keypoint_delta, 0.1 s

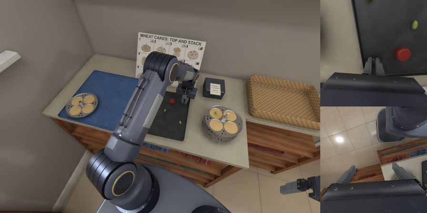R 403 473 26, 0 100 0, -89 0 45, 110. L 149 722 561, 0 100 0, -92 0 39, 10. Base. Head 27 54. Camera 739, 0 81 59, 100 0 0

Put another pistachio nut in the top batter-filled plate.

R500500500500500500500500500 L500494500504500497495500501
